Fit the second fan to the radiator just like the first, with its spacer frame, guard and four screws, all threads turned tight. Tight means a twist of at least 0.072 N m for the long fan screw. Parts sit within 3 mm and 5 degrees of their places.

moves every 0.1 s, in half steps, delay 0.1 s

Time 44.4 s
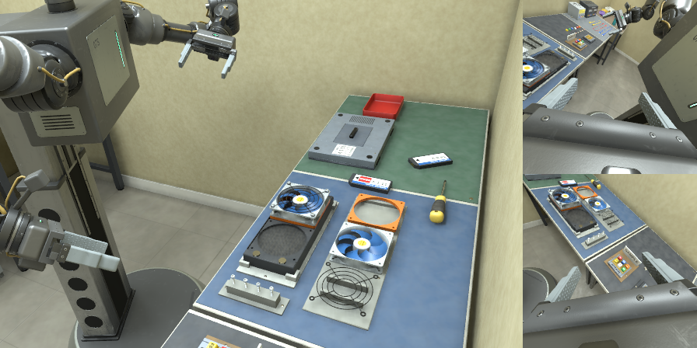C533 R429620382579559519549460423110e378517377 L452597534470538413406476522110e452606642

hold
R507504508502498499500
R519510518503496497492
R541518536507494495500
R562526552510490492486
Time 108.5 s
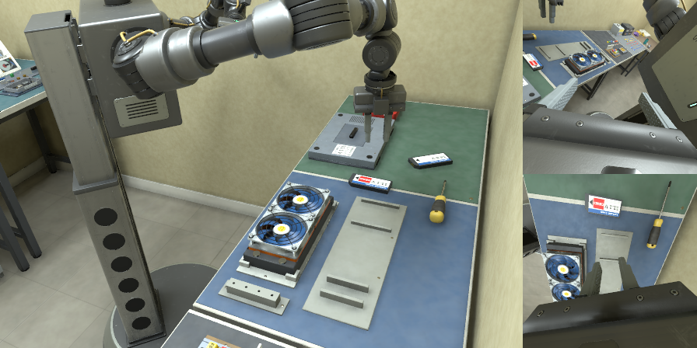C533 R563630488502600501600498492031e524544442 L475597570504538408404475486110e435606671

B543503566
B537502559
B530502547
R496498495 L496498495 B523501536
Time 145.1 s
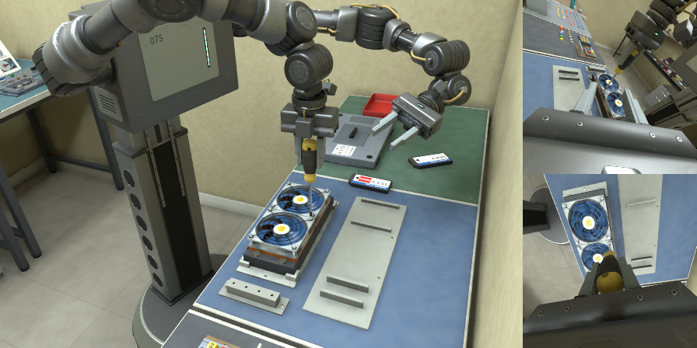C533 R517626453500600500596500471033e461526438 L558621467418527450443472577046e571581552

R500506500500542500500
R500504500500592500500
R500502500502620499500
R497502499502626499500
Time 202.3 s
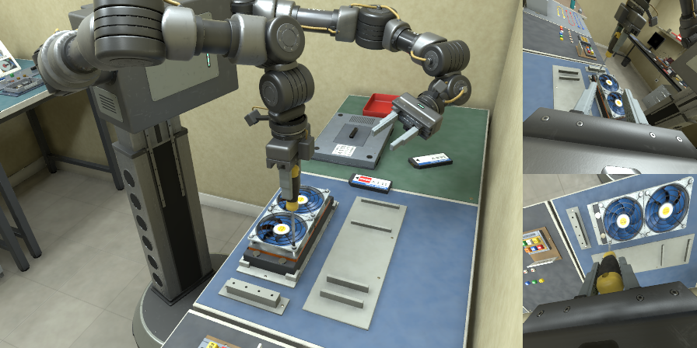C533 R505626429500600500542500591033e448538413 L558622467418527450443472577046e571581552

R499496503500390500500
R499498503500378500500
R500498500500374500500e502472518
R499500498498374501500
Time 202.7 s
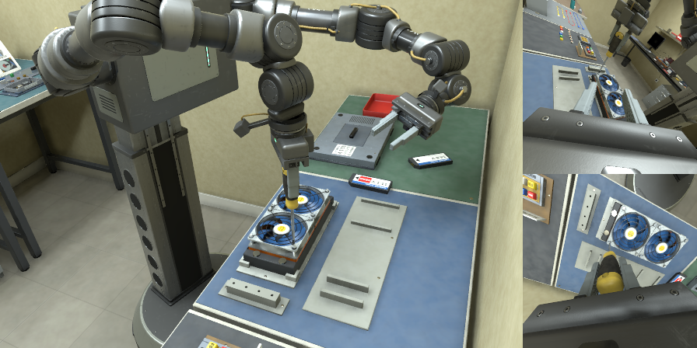C533 R505626429500600500470500595033e448534415 L558621467418527450443472577046e571581552

R499498498498376501500
R498500501500374500500e503474520
R499498498500372500500
R499498498500374500500e502488510
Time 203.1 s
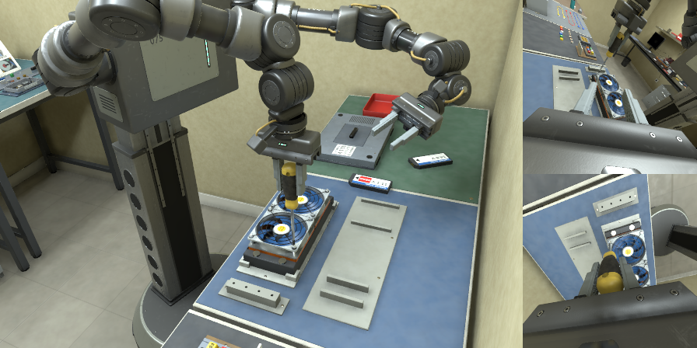C533 R505626429500600500408500539033e448529419 L558621467418527450443472577046e571581552

R500498500500376500500e500500500
R500500500500374500500e500502500
R499500498498374501500e499502498
R499500498498372501500e502502499
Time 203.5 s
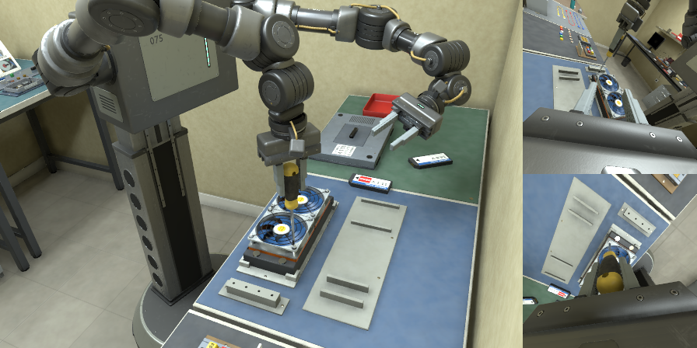C533 R505626429500600500411500455033e448527420 L558622467418527450443472577046e571581552

R500500500500374500500e502502499
R500498500500374500500e500500500
R500498500500374500500
R500498500500376500500e500500500
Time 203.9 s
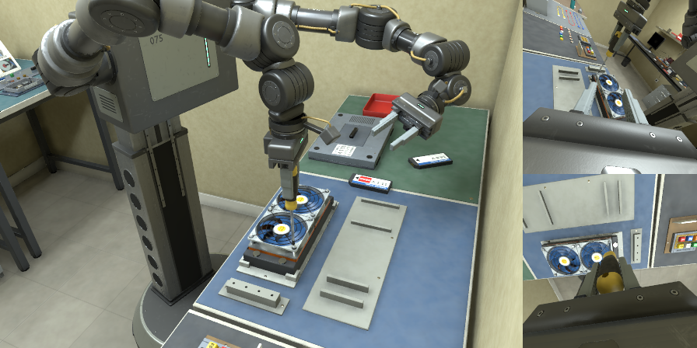C533 R505626429500600500478500403033e448527420 L558622467418527450443472577046e571581552

R501500502500374500500e502502499
R501500502500372500500e501504497
R500500500498374501500e503502501
R500500500498374501500
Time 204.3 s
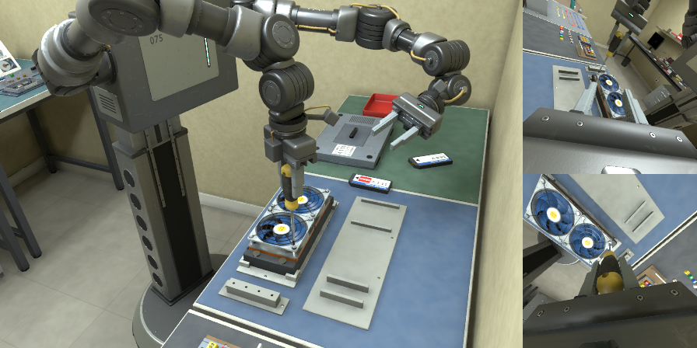C533 R505626429500600500560500420033e448527420 L558621467418527450443472577046e571581552

R500502500501400502500e502496506
R500506500501446502500
R500508500500510500500
R498504501500570500500
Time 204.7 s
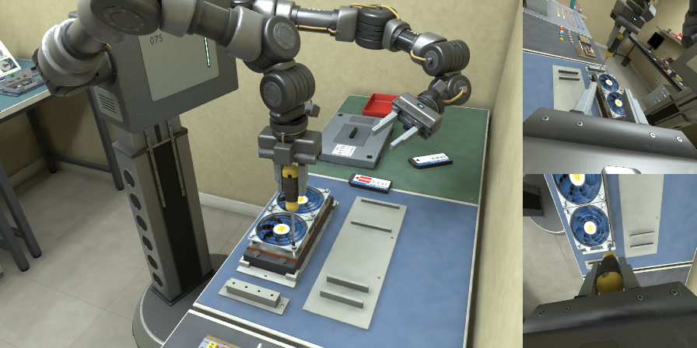C533 R505627429500600500593500463033e449527421 L558621467418527450443472577046e571581552

R497502499500610500500
R497502499502626499500
R497502499502626499500
R497502499500628500500
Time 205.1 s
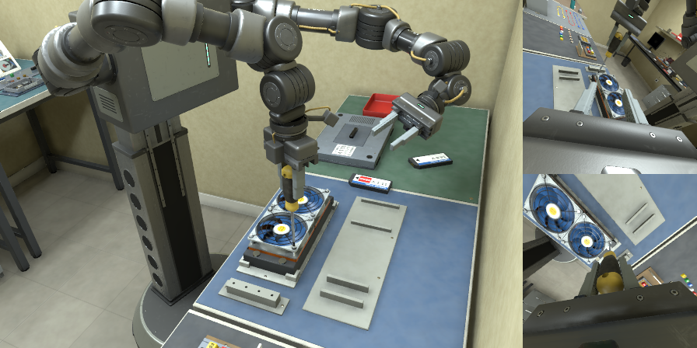C533 R505627429500600500546500411033e449531418 L558622467418527450443472577046e571581552

R498502501500628500500
R498502501502628499500e498518488
R498502501502628499500
R498504501500626500500
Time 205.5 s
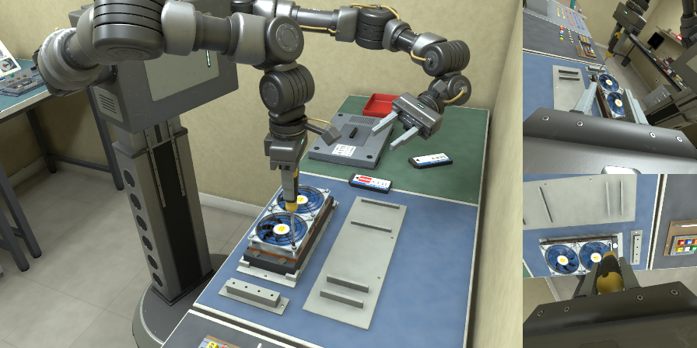C533 R505627429500600500461500408033e448536414 L558622467418527450443472577046e571581552

R498502501500628500500e502514493
R498502501502626499500e499504496
R498502501502628499500e500498500
R499502503500626500500e501500502
